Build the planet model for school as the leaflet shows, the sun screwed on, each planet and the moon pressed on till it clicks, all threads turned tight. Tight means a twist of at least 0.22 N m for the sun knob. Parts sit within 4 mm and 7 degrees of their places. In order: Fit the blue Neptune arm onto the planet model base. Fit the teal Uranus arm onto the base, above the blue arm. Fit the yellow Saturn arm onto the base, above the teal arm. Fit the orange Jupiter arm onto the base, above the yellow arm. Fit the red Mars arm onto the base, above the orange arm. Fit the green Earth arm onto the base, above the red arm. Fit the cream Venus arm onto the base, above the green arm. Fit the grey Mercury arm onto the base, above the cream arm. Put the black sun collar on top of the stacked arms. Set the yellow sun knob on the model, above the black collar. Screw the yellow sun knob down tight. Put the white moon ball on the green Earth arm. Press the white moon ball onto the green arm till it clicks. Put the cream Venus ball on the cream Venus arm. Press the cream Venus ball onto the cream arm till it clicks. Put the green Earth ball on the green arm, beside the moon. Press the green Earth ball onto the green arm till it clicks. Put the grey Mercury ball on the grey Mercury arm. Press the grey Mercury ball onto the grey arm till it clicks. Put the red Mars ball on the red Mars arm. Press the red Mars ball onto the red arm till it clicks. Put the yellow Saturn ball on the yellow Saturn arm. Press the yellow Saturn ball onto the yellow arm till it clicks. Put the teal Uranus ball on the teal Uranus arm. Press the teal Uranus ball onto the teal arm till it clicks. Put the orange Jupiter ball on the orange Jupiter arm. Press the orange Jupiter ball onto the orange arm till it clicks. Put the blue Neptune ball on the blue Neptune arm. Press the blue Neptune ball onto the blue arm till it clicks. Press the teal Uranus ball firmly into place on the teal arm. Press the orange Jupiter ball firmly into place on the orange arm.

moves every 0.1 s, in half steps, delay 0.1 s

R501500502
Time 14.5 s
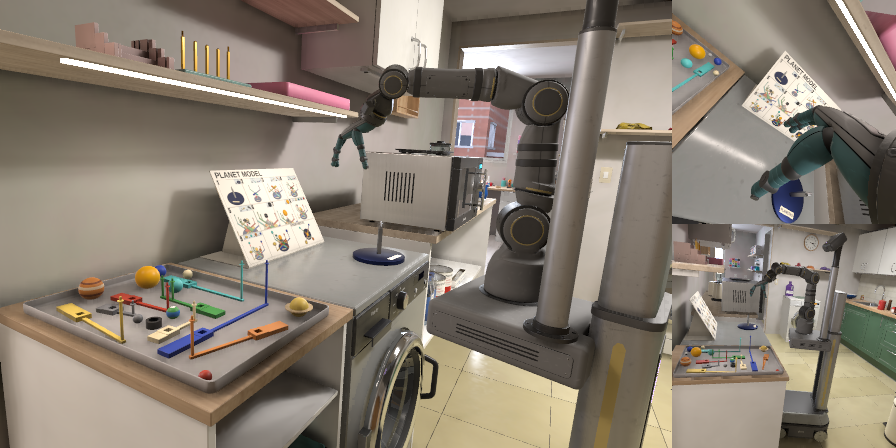C510 R509509501500600500426500567081t513490603i518589604m503590605e607471471

Rm500499500
Ri498500500m500484499
Ri496500500m500463488
Ri496500500m501453468
Ri497500500m502464463
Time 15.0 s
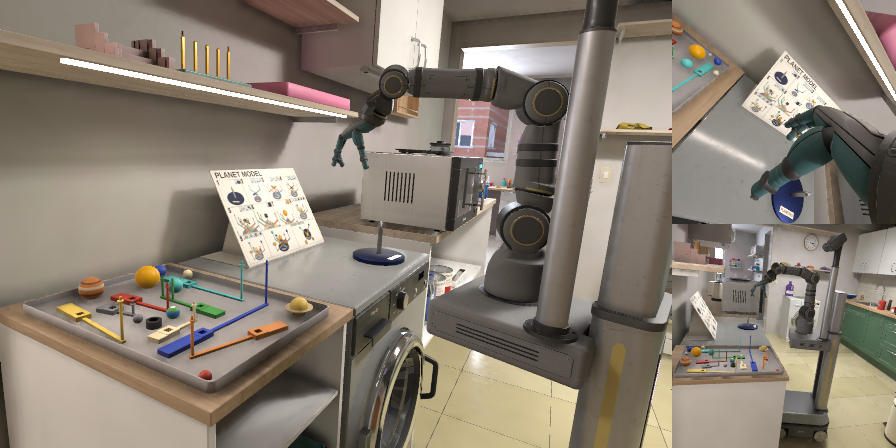C510 R509509501500600500426500567069t513490603i515589604m504553593e607471471

Rm501483472
hold
Rm500498494
Rm500500496
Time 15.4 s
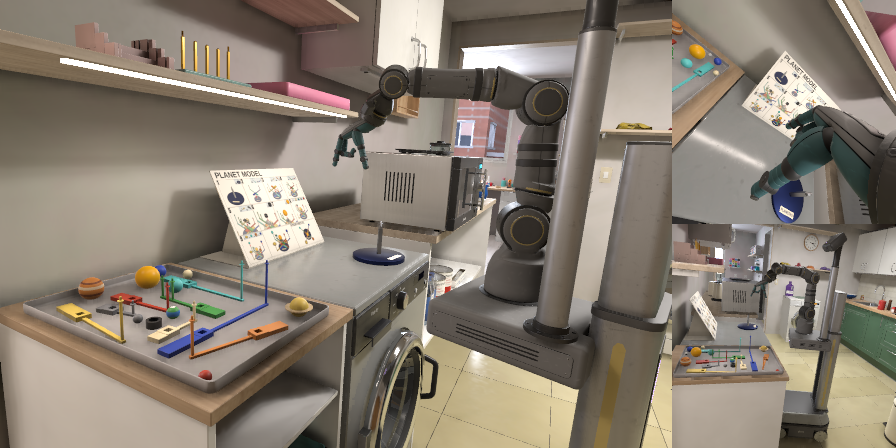C510 R509509501500600500426500567061t513489603i513589604m505536565e607471471

B501502506
B503508520
B505515539
R496500500 B506520554
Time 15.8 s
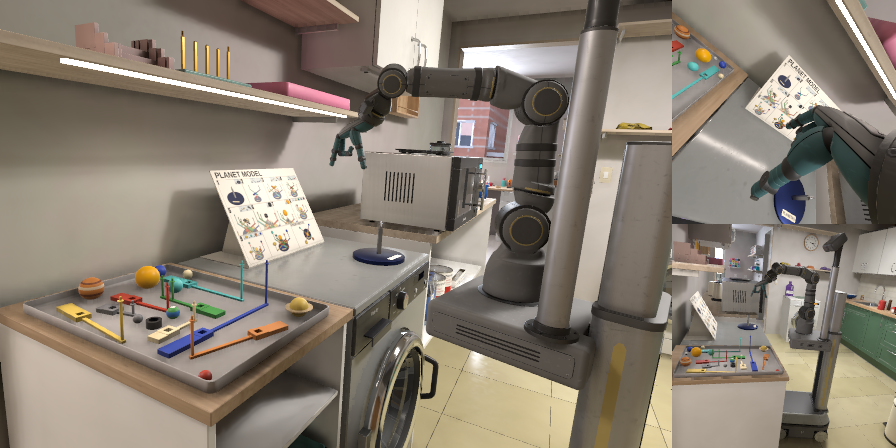C510 R505509494500600500423500563061t513489603i513589604m505537563e604471469

B506523561
B506522559
B506519550
B504512533
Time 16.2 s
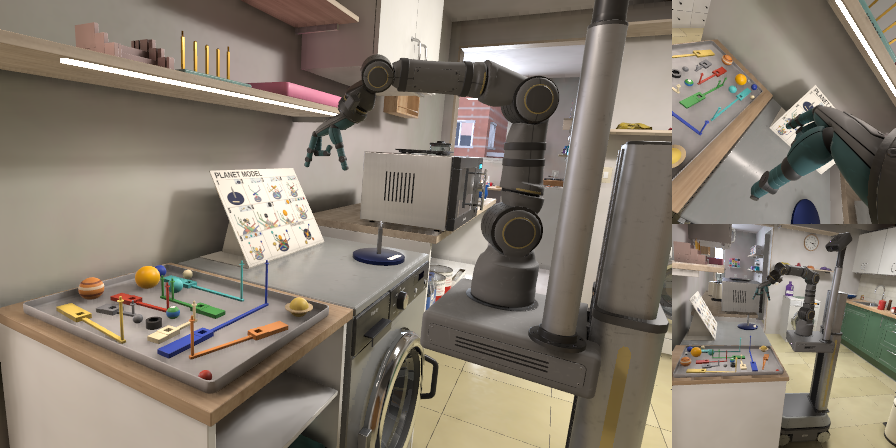C510 R493509470500600500413500550061t513489603i513589604m505537563e595471462

B502505515
hold
hold
hold
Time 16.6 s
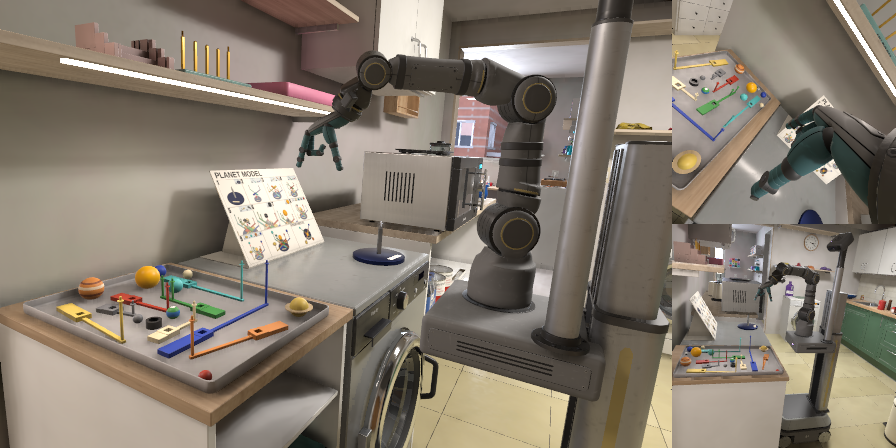C510 R492509466500600500412500548061t513489603i513589604m505537563e594471461

hold
hold
R490508494t500501500i500499500
R477520485498500501500t500503501i500498501
R458542468495500503500t500507502i500493502
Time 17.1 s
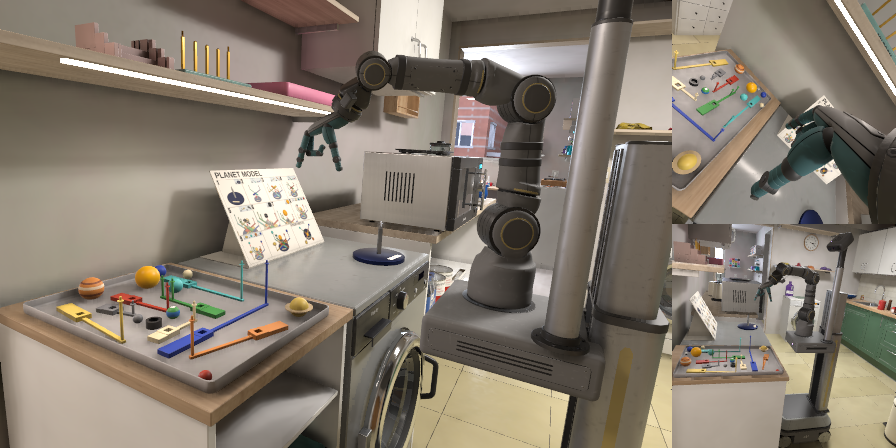C510 R490510465500600500412500548059t513490603i513588604m505537563e593471461

R442562451493500504500t500506501i500495501
R427586435491500504500t500507502i500493502
R420600424489500505500t500501500i500499500
R422610417487500507500t500503500i500497500
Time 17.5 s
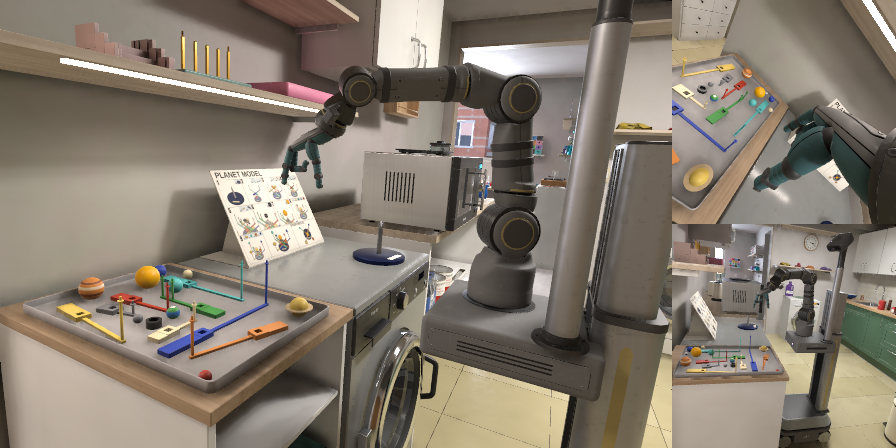C510 R480521456498600496412500548049t513497605i513581606m505537563e583472460

R425612414487500507500t500501499
R425614414487500507500t500502499i500498499
R421614413487500507500t500504499i500497499
R417616412487500507500i500496500
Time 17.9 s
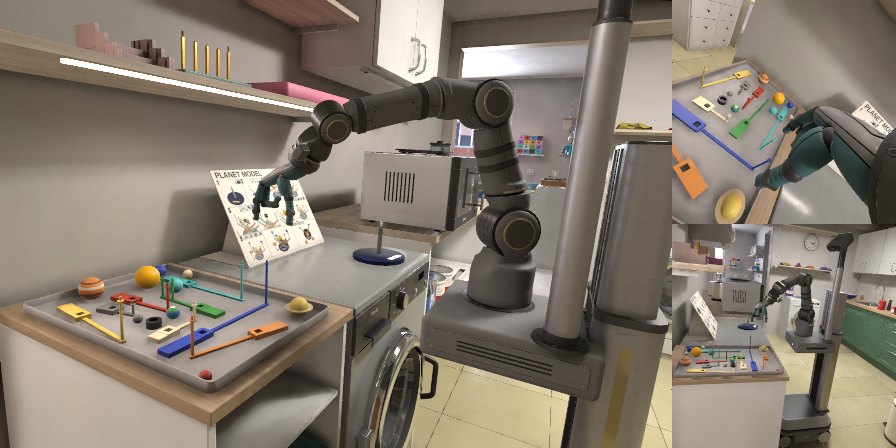C510 R468539442495599490412500548045t513500604i513578605m505537563e569476458

R415614413487500507500t499507500i499495500
R415614413487500507500i499494500
R418614416487500507500t500505500
R429606428488500509500t500504500i500495500
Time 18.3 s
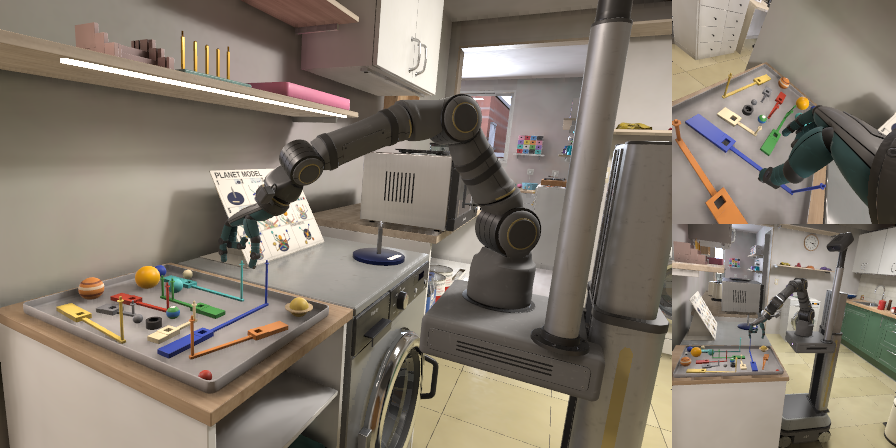C510 R454557428492598483412501548035t512506604i512571605m505537563e552487452

R443594441t500504500i500495500
R461572461493500506500t500504500
R475550478t500504500
R487528489t501507500i501493500m501500499
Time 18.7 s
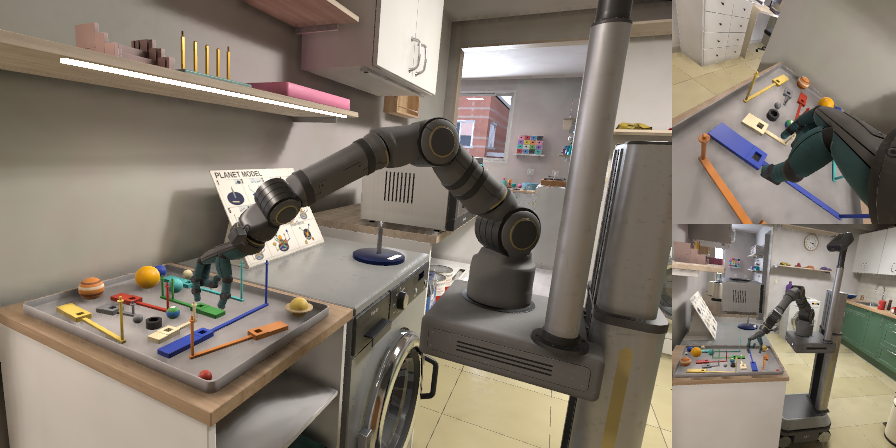C510 R446570420489597479412501548028t512511604i512567605m505537563e544496447

Rt500501500i500499500m501500500
hold
Rt500498500
R501500502
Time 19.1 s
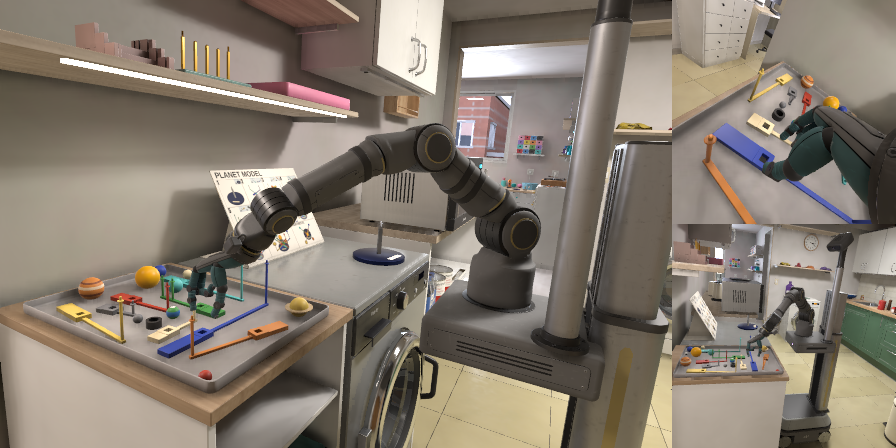C510 R446572419489597479412500548026t513512604i513566605m506537562e543498446

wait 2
R501506502
R501514504
R501528504
R501540504t500501500
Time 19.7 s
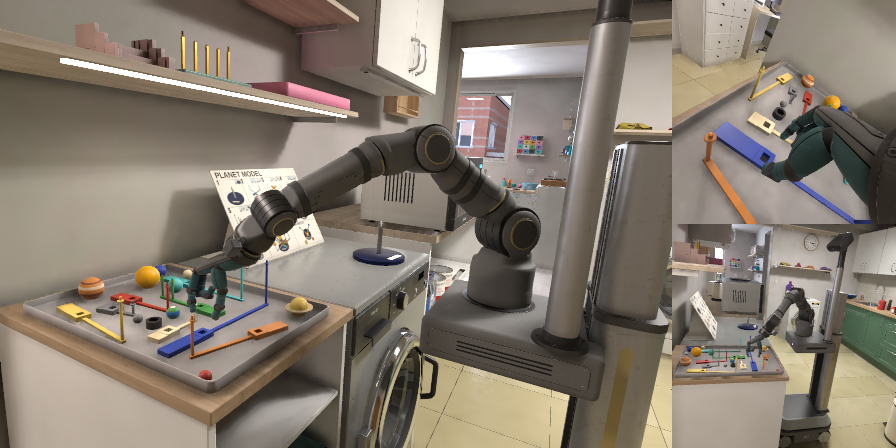C510 R446574419489597479412500548026t513512604i513566605m506537562e543498446

R503546503t500505500i500495500m500500499
R503544503t500503500i500498500m499500500
R501536502t500505500i500495500
R501524502t500504500i500495500
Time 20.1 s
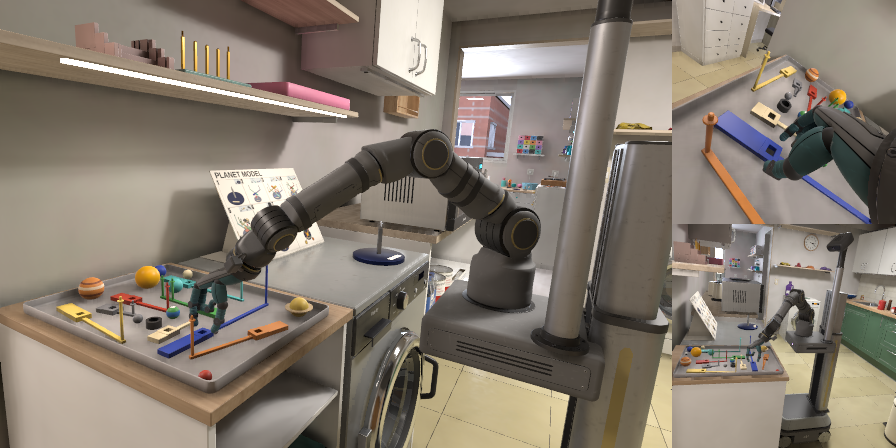C510 R446581420489597479412500548022t513516604i513563605m505537562e541501444

Rt500504500
Rt500504500i500495500
Rt500504500i500495500
Rt500505500i500495500
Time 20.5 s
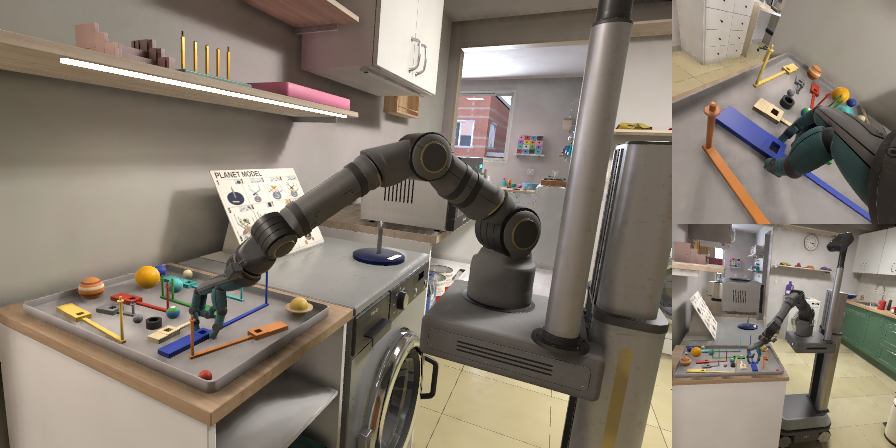C510 R446582419489597479412500548016t513518605i513558606m505537562e541501444

Rt500505500i500499500
Rt500504499i500496499
R501504502t500510497i501489497m500500499
Rt501516496i502483495m500500497
R501498502t501519495i503482494
R499490502501500502500t502520495m500500497
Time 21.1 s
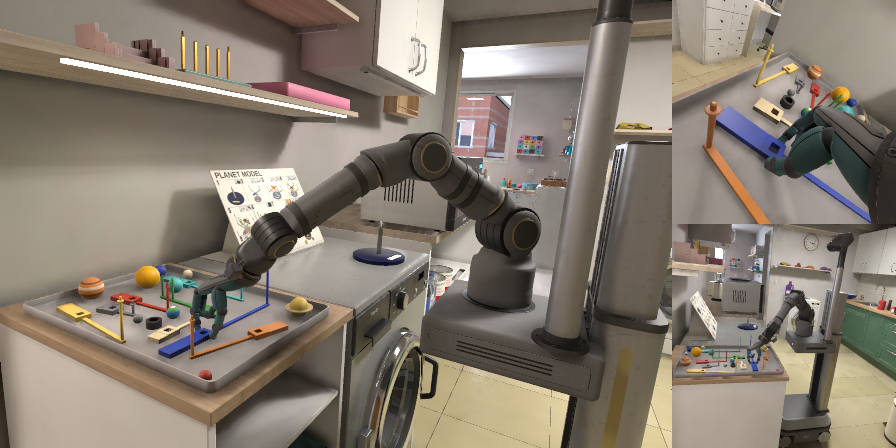C510 R446582419489597479412500548014t513519604i513555605m505537560e541501444

R499474504m500500497
R502450506t501516496i502486496
R511430518500498500500t501511498i501491498m500500497
R522422536500496500500t501509498i501493498
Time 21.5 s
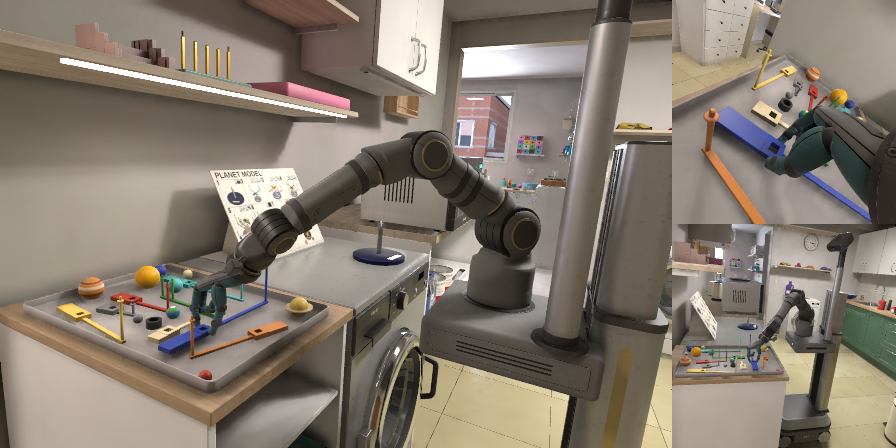C510 R446578420488597479412500548013t513520605i513555605m505537557e543498445

R537428563500492500500i501492498m501500498
R554442593500488500500m501500498
R570456614500486500500t501510498i501489497
R580466630499484498500t501512497i501488496m500501498
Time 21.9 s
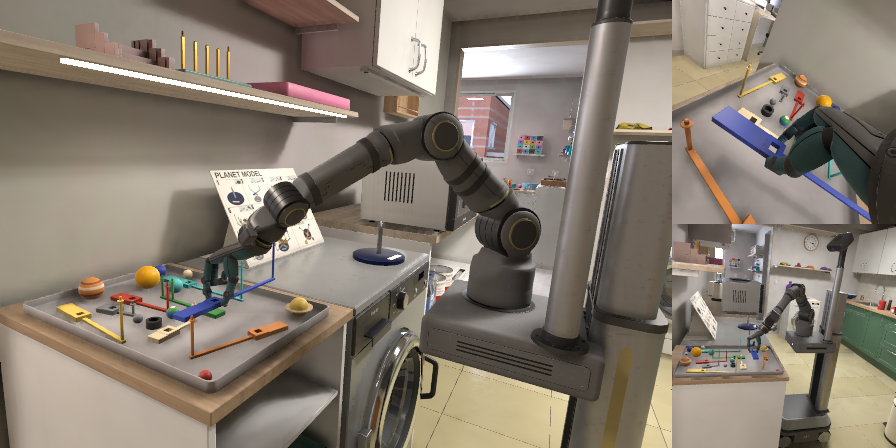C510 R452568430489597478410499544014t513520605i513556606m506537554e551487453

R576472639499484498500t501514497i502486496
R565474642499482498500t501516496i502485495
R547476647500482500500t502518495i503483495
R536476652500482500500i503483494
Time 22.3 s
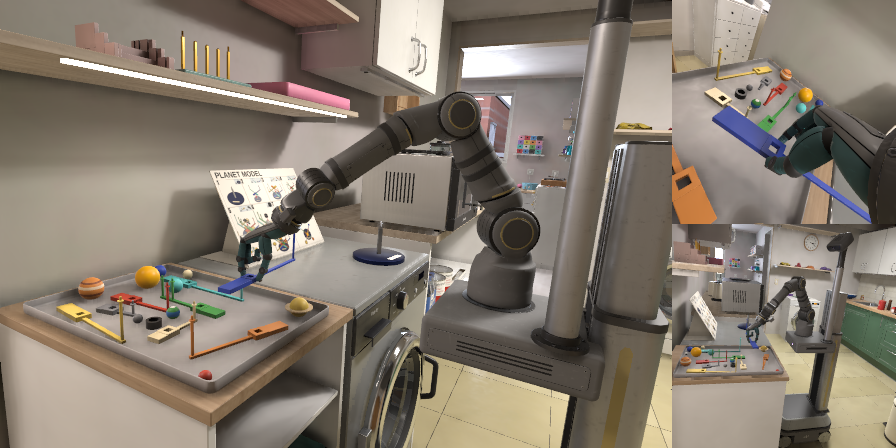C510 R463563451491597477407500536014t513520605i513555605m506538553e562480466

R534476659500482500500
R540474665500482500500t501516496i502484495
R553474670500482500500t501511497i501490497e564512616
R567472675500482500500t501513497i501488497
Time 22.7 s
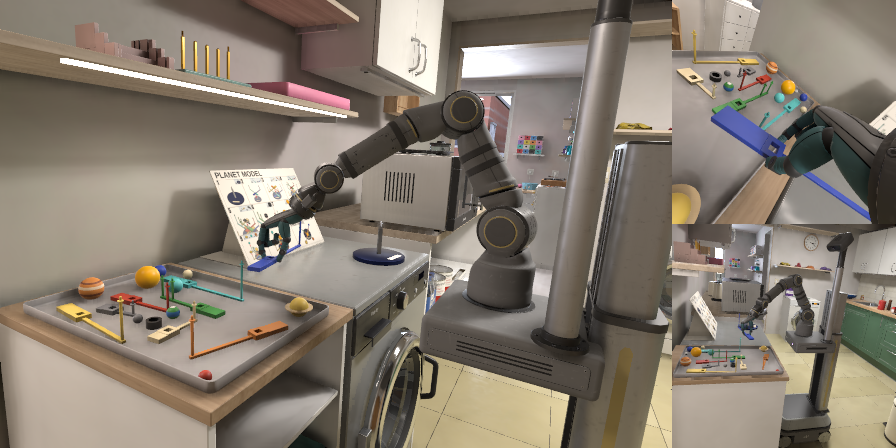C510 R469560475493597477404500527014t513520605i513555605m506538553e569479482

R583472672500482500500t501515496i501486496
R597472669500482500500t502517495i502484495
R607474660500482500500t502518495i503482494
R619476651500482500500i503482494
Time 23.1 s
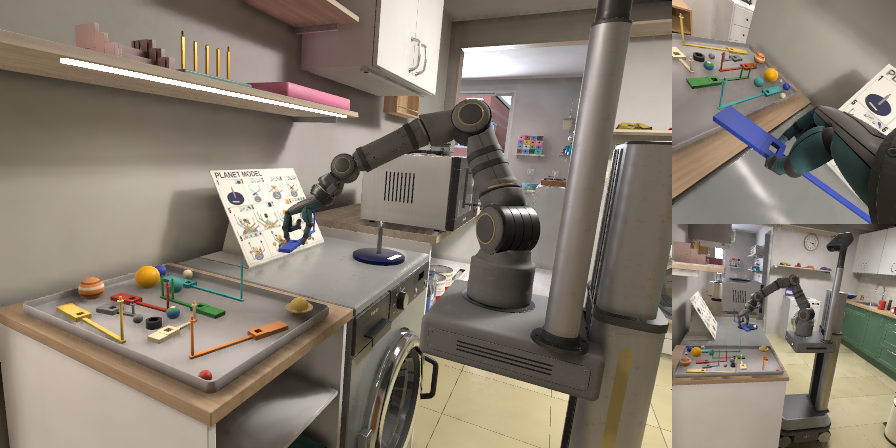C510 R482556502496597476402500517013t513521604i513556605m506538553e583483497

R626476638500482500500
R632476624500482500500
R631476612499482498500
R628476607498482499500e577532525
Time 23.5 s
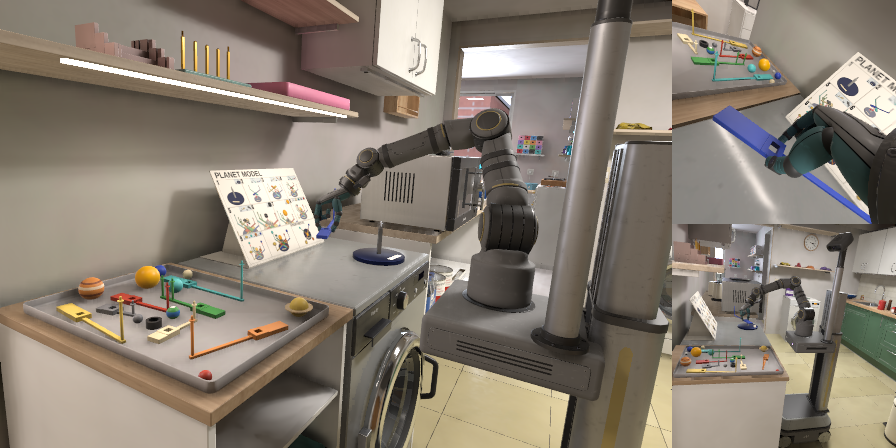C510 R501552523497597476400499507013t513521604i513556605m506538553e599486503

R617478612499482498500e560540532
R605478623499482498500
R596480634499482498500
R589480640499482498500
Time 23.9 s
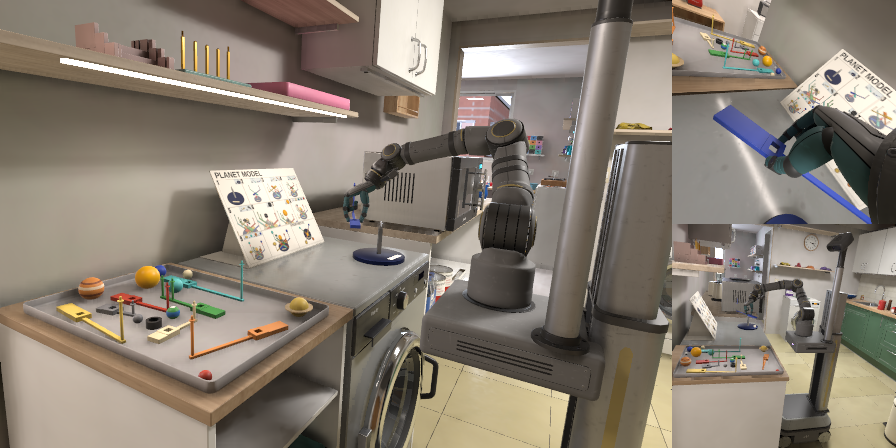C510 R519547541499597476400499497013t513521604i513555605m506538553e607493509

R586486638499484498500
R581492634499484498500
R570506614499486496500
R555520591501490496500
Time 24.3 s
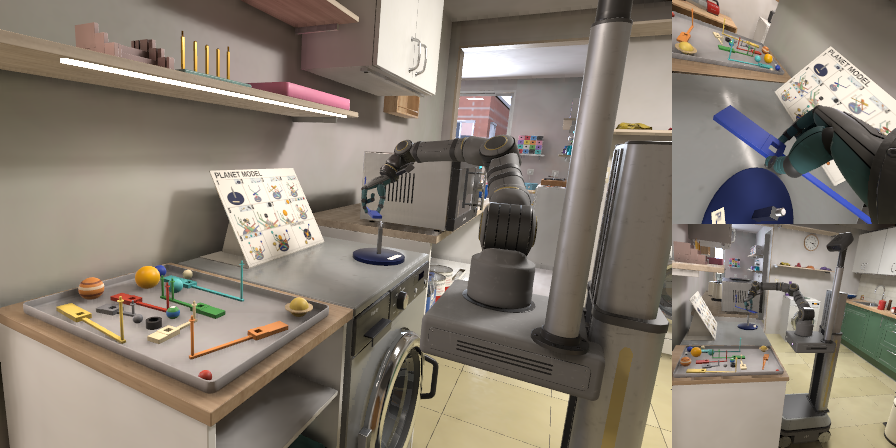C510 R533544562501597476401498488013t513521604i513555605m506538553e603503517

R537530561501494496500
R519534534
R508528514
R502518506t500513497i502487496
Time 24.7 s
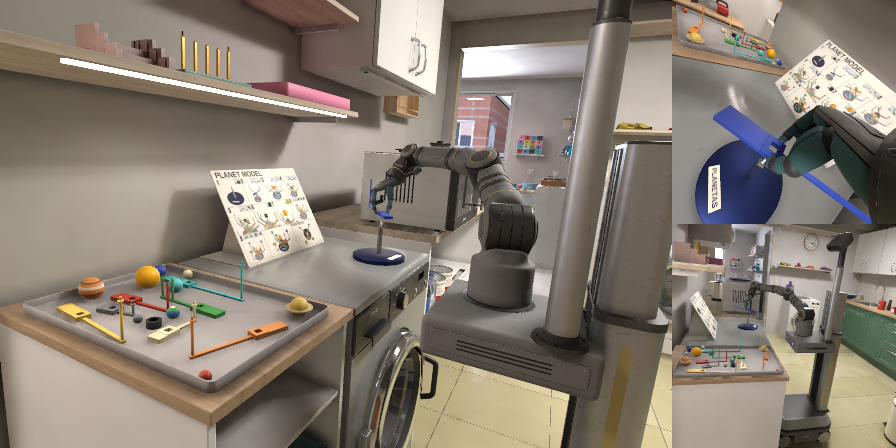C510 R539549572503597476401499484013t513521604i513555605m506538553e599510521

Rt499508498i501492498
hold
Rt500508498
hold
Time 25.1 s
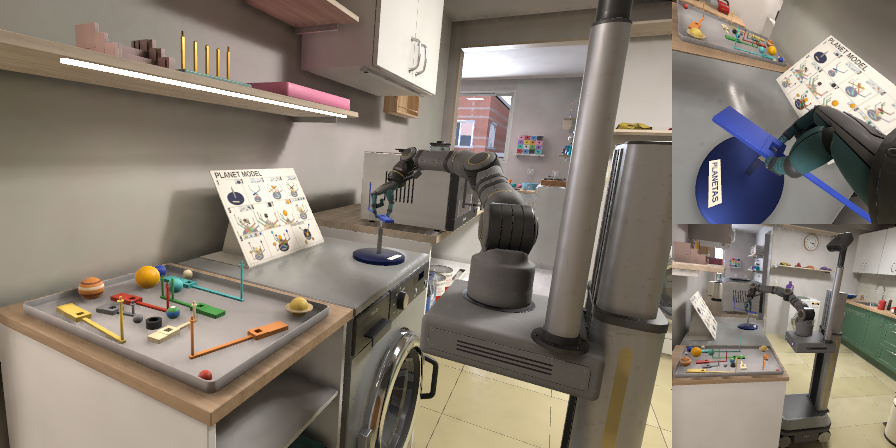C510 R539550572503597476401499484014t512520604i513556605m506538553e599510521

hold
hold
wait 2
R498498499
hold
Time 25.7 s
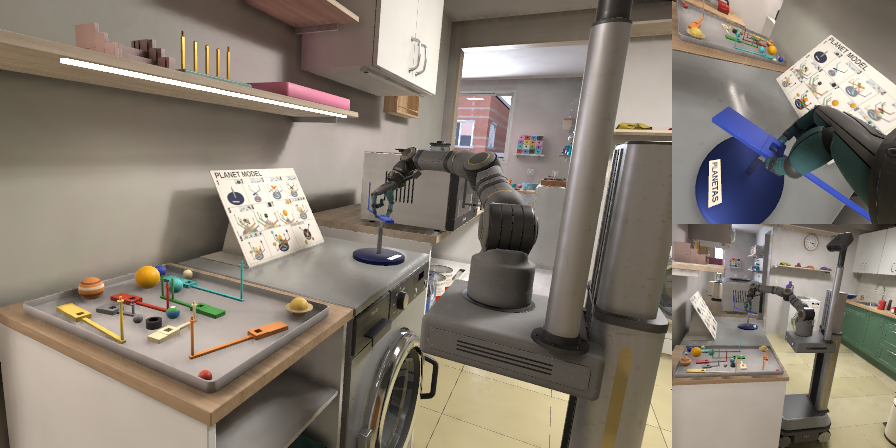C510 R539550572503597476401500484014t512520604i513556605m506538553e599510521

hold
R498498499
R497498497
R497502495500502500500
R497510495
R497522497
